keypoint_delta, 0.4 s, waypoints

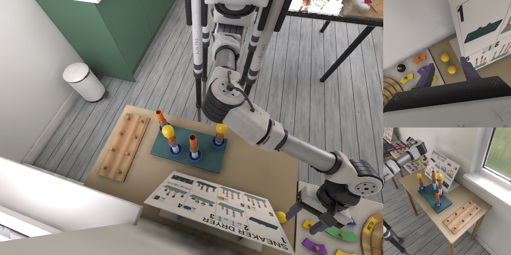R 299 627 -31, -29 84 -46, -85 0 53, 62. Base. Camera 815, -5 90 43, 100 6 0

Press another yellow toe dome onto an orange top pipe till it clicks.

R525605486486495495492494504 B500500500
